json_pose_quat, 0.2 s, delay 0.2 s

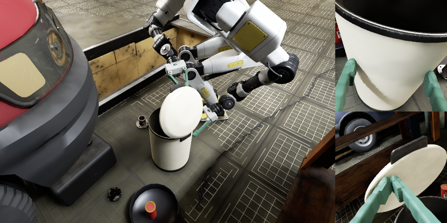R 299 421 546, -24 94 -24, 97 21 -14, 0. L 250 397 254, 84 25 -48, 29 -96 1, 124. Camera 414 1101 1083, -4 -71 -71, -100 5 0
{"right": {"position": [0.299, 0.421, 0.546], "rotation": [0.513, -0.527, -0.586, -0.340], "gripper": 0.000}, "left": {"position": [0.250, 0.397, 0.254], "rotation": [0.071, -0.852, -0.128, -0.503], "gripper": 0.124}}

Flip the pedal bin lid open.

{"right": {"position": [0.250, 0.452, 0.544], "rotation": [0.543, -0.513, -0.567, -0.347]}, "left": {"position": [0.252, 0.398, 0.254], "rotation": [0.074, -0.851, -0.131, -0.503]}}
